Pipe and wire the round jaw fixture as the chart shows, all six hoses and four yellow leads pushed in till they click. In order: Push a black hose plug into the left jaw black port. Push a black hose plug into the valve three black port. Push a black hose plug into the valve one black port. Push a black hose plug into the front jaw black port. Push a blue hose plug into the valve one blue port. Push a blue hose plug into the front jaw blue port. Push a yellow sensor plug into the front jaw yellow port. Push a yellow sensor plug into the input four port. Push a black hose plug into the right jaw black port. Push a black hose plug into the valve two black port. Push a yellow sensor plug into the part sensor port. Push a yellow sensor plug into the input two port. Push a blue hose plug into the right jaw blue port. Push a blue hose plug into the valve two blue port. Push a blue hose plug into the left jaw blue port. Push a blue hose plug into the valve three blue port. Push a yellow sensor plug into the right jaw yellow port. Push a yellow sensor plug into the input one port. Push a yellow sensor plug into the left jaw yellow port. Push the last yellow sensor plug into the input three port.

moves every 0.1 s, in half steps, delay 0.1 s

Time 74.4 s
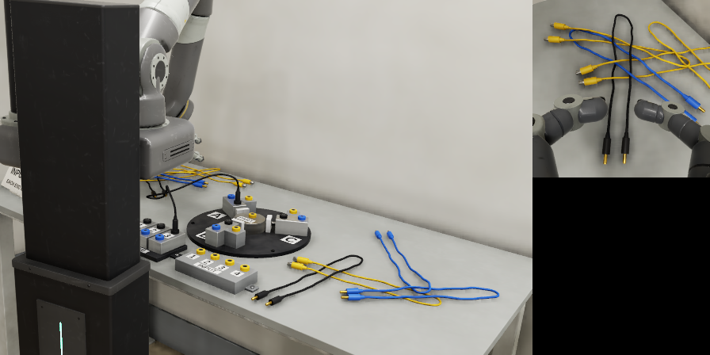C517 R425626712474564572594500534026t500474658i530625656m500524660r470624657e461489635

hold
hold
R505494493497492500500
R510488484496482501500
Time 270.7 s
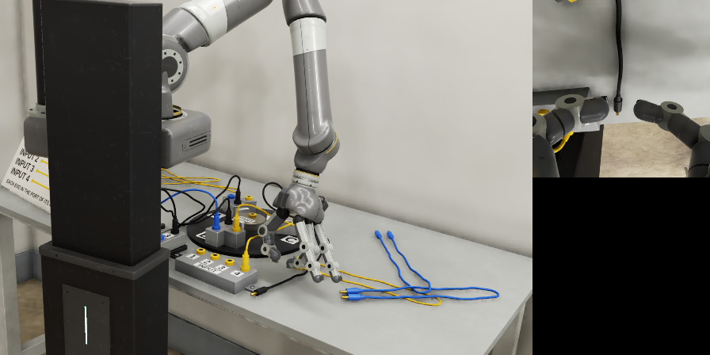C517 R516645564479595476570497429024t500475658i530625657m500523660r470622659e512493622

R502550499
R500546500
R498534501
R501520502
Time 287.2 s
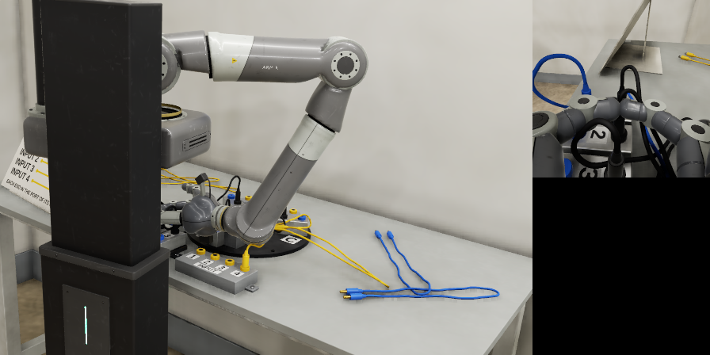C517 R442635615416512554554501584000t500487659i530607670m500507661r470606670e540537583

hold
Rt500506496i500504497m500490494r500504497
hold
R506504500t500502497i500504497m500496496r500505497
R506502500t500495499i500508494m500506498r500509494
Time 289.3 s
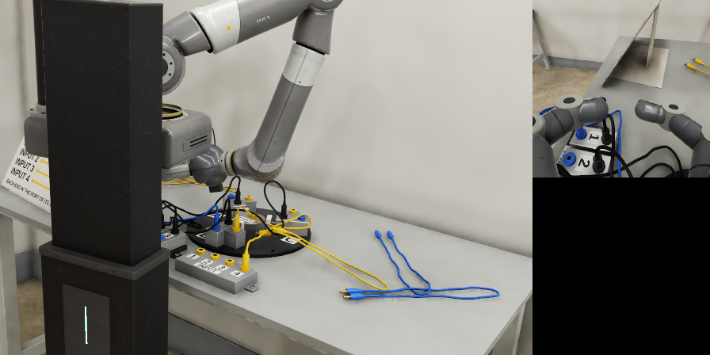C517 R442611628412532534538506593026t500475658i530625657m500524660r470624657e517488607

R491496593483476465500r500502498e402418551
R490502591484484463500e396432557
R485508590483496462500r500502498
R481514591483510462500
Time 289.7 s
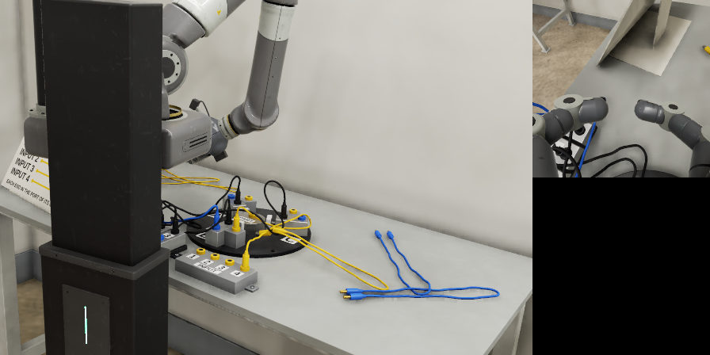C517 R440611648420559512523512597026t500474658i530624657m500524660r470624658e494473620

R477520586483520462500
R478528581481530463500
R475532575478538466500
R476532566477544470500
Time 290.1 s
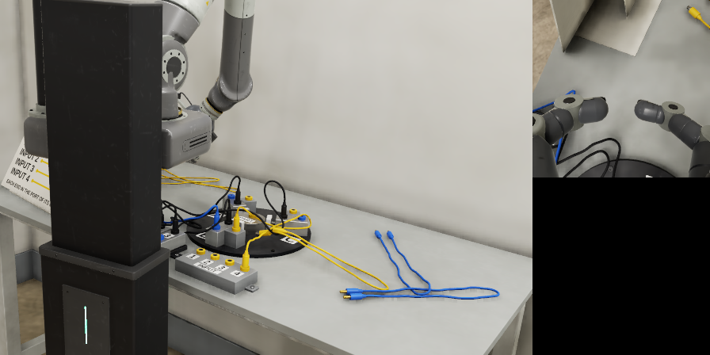C517 R435617667441580512543518588026t500474658i530624657m500524660r470623658e474468629

R476532558478548474500
R477532552479548479500
R477530549481546482500
R477526547481546485500
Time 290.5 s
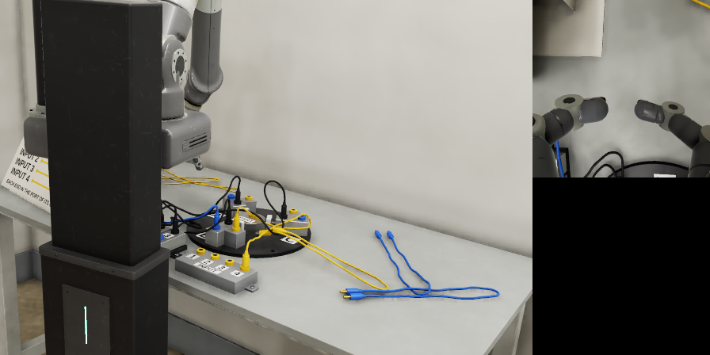C517 R430624680460591514573523564026t500474658i530624657m500524660r470623658e456469637

R477522544480546486500
R476520542481546487500
R474520544482548489500
R472518543481550490500
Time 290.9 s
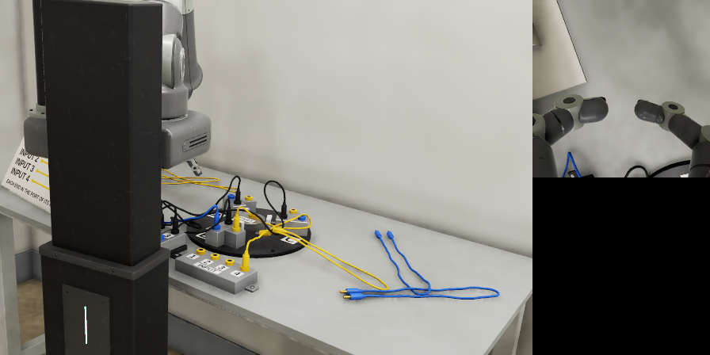C517 R424629690473596511592523531026t500474658i530624657m500524660r470623658e434474642

R469516543479552492500
R467512542481552493500
R466510540482552495500
R468508539482552495500
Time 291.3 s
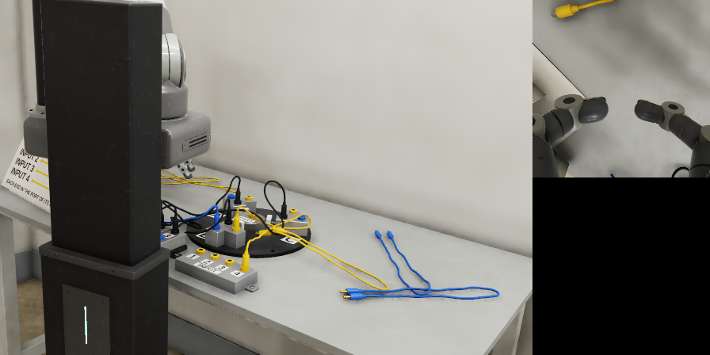C517 R417632700481598505597519489026t500474658i530624657m500524660r470623658e413483644

R466506537483552496500
R465504536482554497500
R465502536483554499500
R465502536484552500500
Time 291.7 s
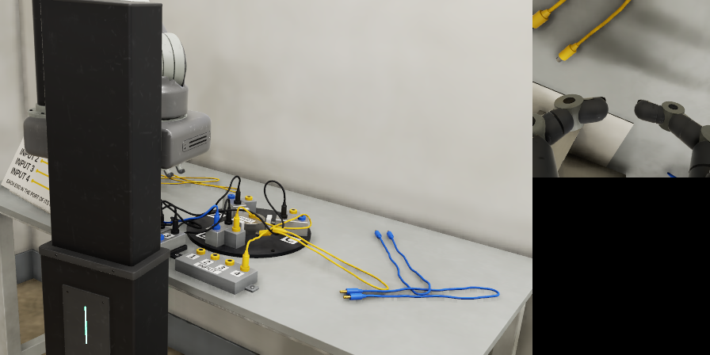C517 R410633708484599497585512448026t500474658i530624657m500524660r470623658e400493646

R464504534484552503500
R465506533484554503500
R465508533486554505500
R465516533485552508500
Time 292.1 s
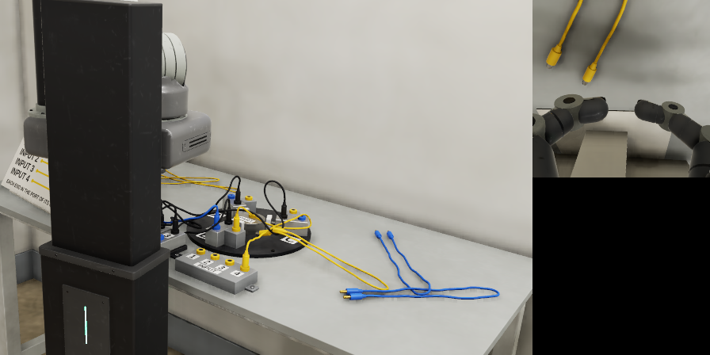C517 R402634715480598492556505418026t500474658i530624657m500524660r470623658e396503649

R466524535487552509500
R473534526491542508500
R480542517495528507500
R489532509498516504500
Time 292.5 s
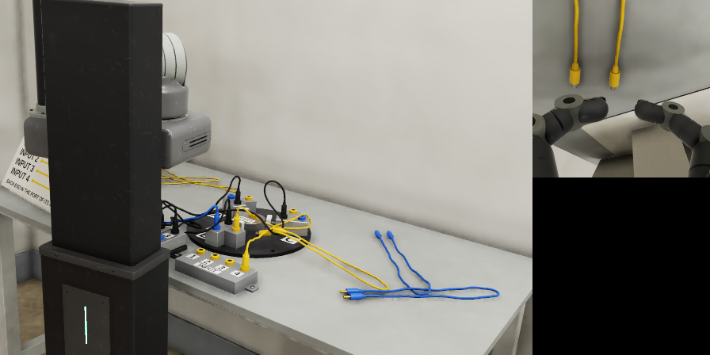C517 R395640722472596491525498403026t500474658i530624657m500524660r470623658e396514653

hold
R502500499501500502500
hold
hold
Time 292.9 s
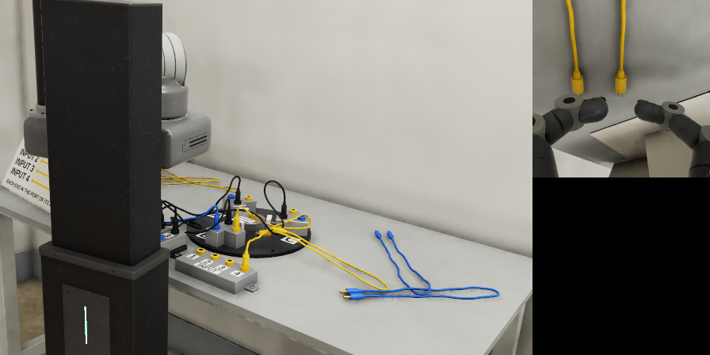C517 R394643722471595492520498402026t500474658i530624657m500524660r470623658e396515654

R495518494500496500500
R485542486498494501500
R488552484498494504500
R497546487500494503500
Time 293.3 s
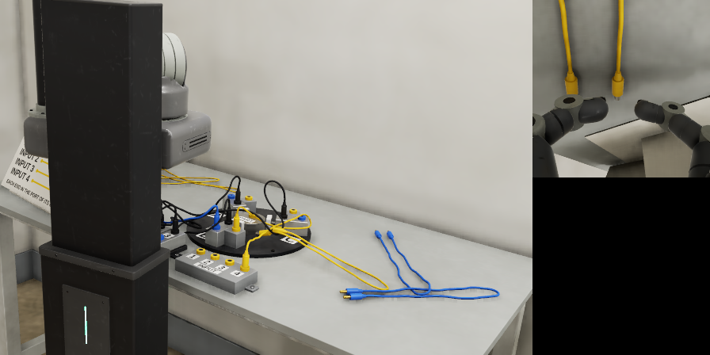C517 R392649721470595490523497403026t500474658i530624657m500524660r470623658e396520655

R508532485500490500500
R513520475500486500500
R510510481500488500500
hold
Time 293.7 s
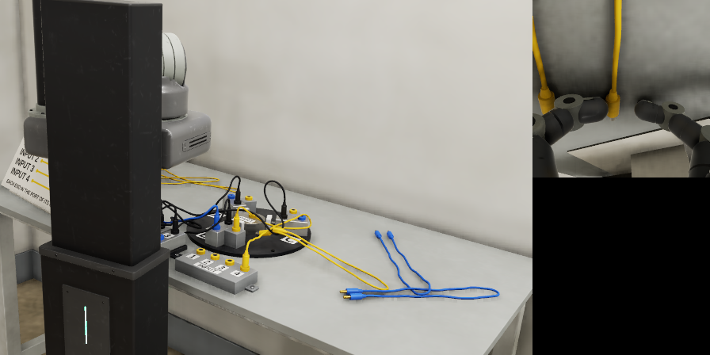C517 R393656716470595488531497405026t500474658i530624657m500524660r470623658e397522656

hold
hold
R502500506
R505502512500498500500
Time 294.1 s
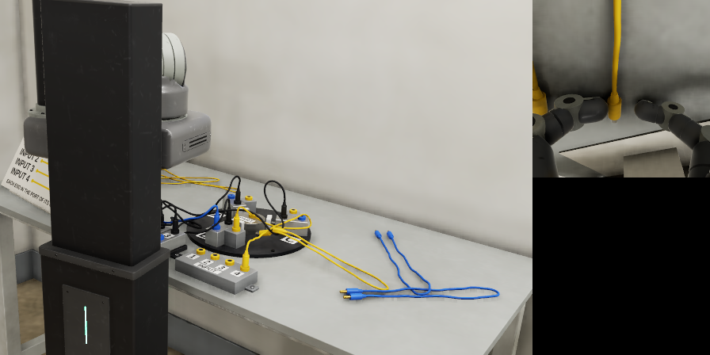C517 R394656716471595487532497405026t500474658i530624657m500524660r470623658e397522656

R506504510
R507504508
R504504502
R503506500
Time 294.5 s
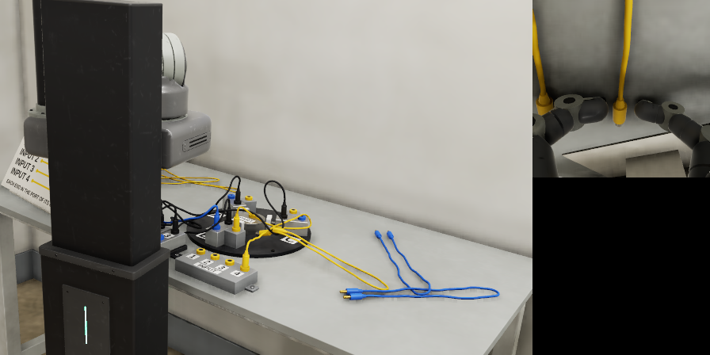C517 R395656718471595487533497406026t500475657i530625656m500524660r470623658e398524657

R500506500501498502500t500503501m500496500r500501499
Rt500504501m500495500
Rm500495500
Rt500503501m500495500r500502498
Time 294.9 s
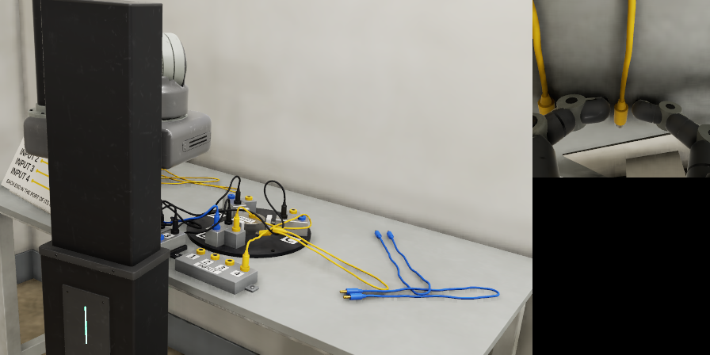C517 R395656719471595487534497406019t500478657i530626656m500520660r470622659e399524657

Rt500503501m500495500
Rm500495500
Rt500503500m500495500
Rt500503500m500495500
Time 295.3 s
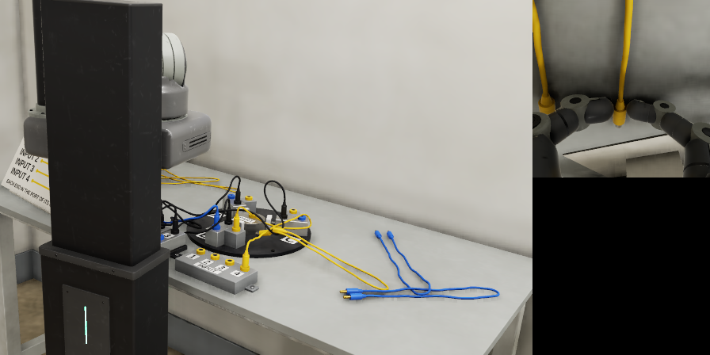C517 R395656719471595487534498406011t500481657i530626656m500515660r470622660e399524657

Rt500501499m500496498
Rt500507496i500493506m500486492r500499500
Rt500513492m500478485r500496503
R502504499t500515491i500493506m500476483r500493505
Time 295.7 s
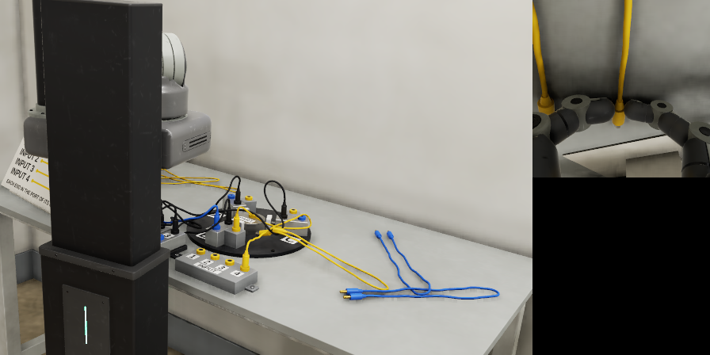C517 R395657718471595487534497406007t500482657i530625656m500512659r470617663e399524657

Rt500517491i500493506m500475483r500494504
Ri500493506r500496503
Ri500493506
Ri500493506m500474483r500501499
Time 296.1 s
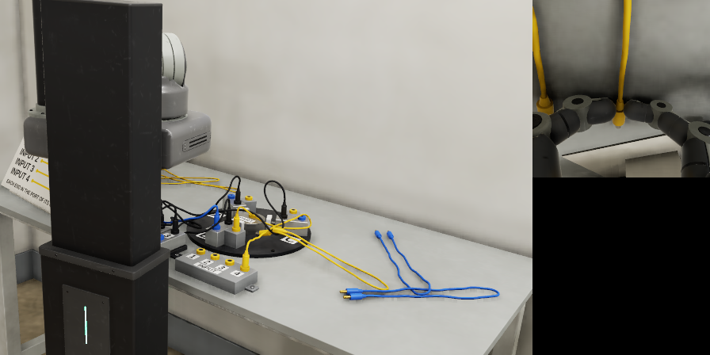C517 R395656718471595486533497406007t500483657i530624657m500513660r470608671e399524657

hold
R500498500
R507470496503494500500
R519436491504486499500i500492506m500474482
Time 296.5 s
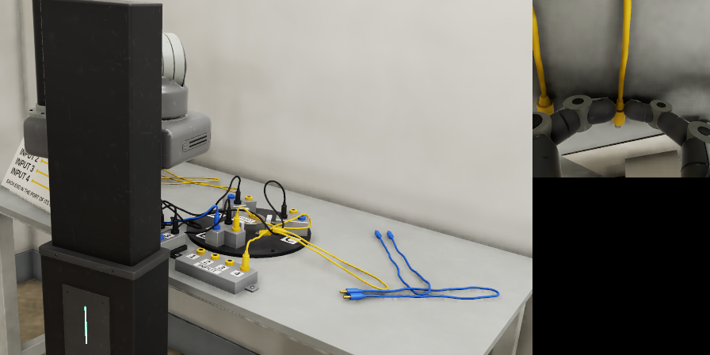C517 R396654718472595486535497406007t500483657i530620661m500512660r470603673e399521657

R544414480507472496500i500492506
R567412468509458492500t500514491i500492506m500476484r500504497
R582424463511450491500t500516490i500492505m500474482
R588438461513446491500i500492505r500505497
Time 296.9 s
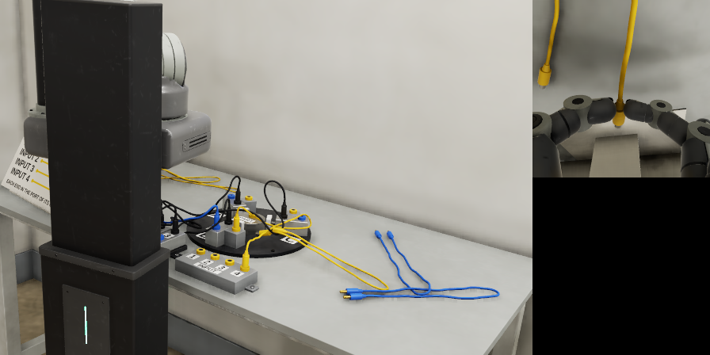C517 R409636712480597487560501420006t500483657i530611668m500512660r470602674e401503651

R591450461515444492500i500492505
R592458459513444494500i500492505
R592462459513444494500i500492505e537438476
R589466459516444494500
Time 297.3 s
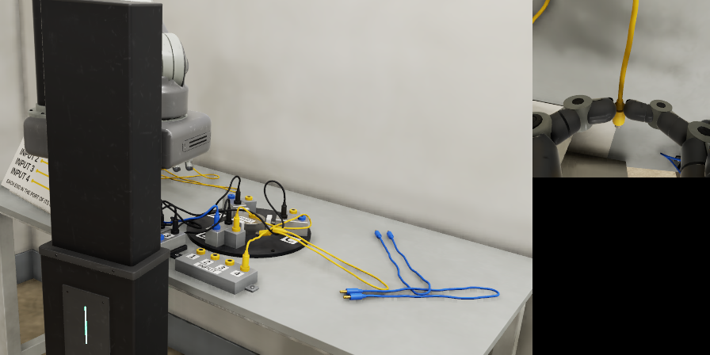C517 R429626703489599492588506453006t500483657i530601674m500512660r470607671e409487646

R585468458517446496500
R584470456517446498500
R584472456517446501500
R579476457518448503500
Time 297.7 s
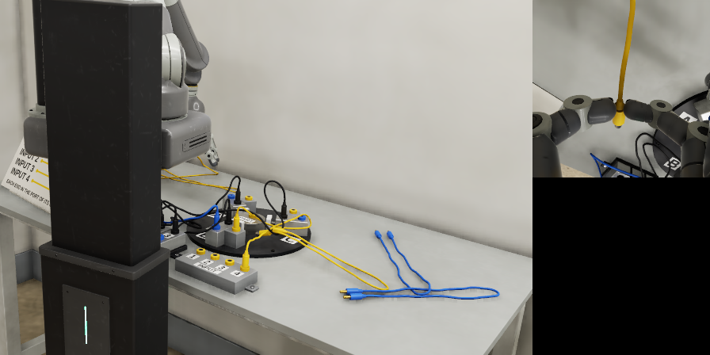C517 R448620694491600503599509494006t500483657i530598676m500512660r470608671e426472639

R571480459518454503500
R563482463517458504500
R558484466515458508500
R555486465515460508500
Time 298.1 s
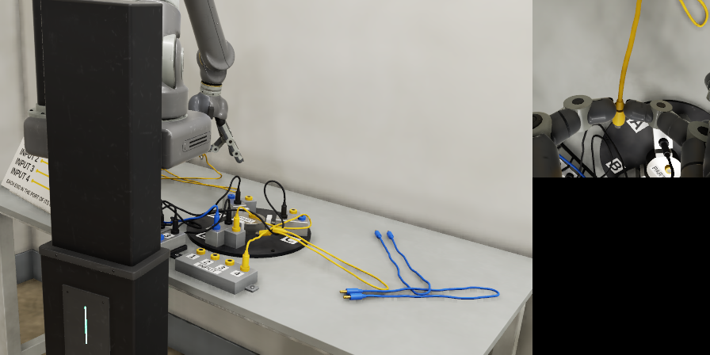C517 R462616686485598513595511530006t500483657i530598676m500512660r470608671e447464632

R552488465516462510500
R551490464515462511500
R551490464515462514500
R551492461516462515500
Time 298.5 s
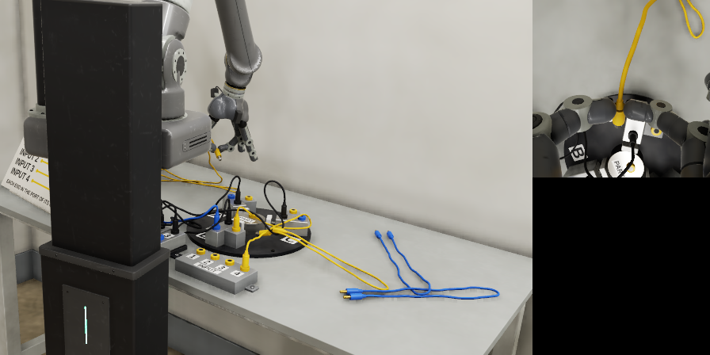C517 R473613678473595518581512558006t500483657i530598676m500512660r470608671e465462624

R553496457517460517500
R553498454517460520500
R554500450520464523500e588530482
R555504444521466527500
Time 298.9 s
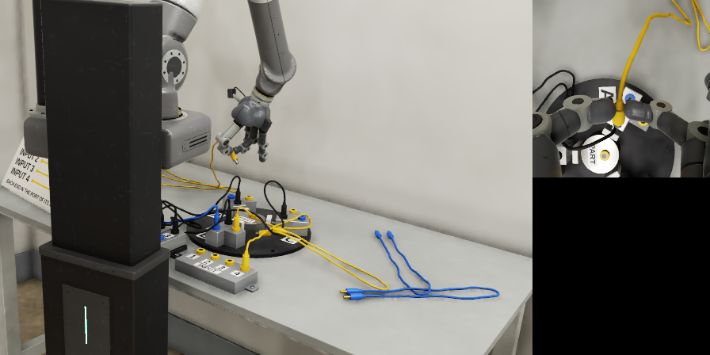C517 R484612668455587521559511580006t500483657i530598676m500512660r470608671e483465619

R551514437523470533500e605556483
R546526428529480539500e610576486
R536542426533492540500e619594476
R526558432531500539500
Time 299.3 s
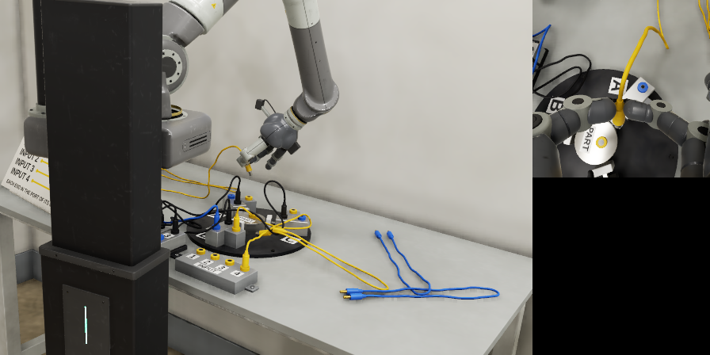C517 R494617653431566529543505590006t500483657i530598676m500512660r470608671e507481614

R518568439526504533500
R510572460517504522500
R504566480509502513500
R499540493
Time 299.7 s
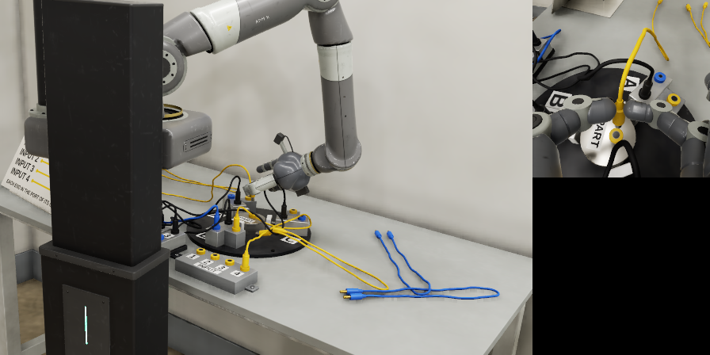C517 R496631644421547539544500590006t500483657i530598676m500512660r470608671e527504605

hold
hold
Rt500513493m500478486r500499500
R501502502500500497500t500509495i500498501m500483490r500497502
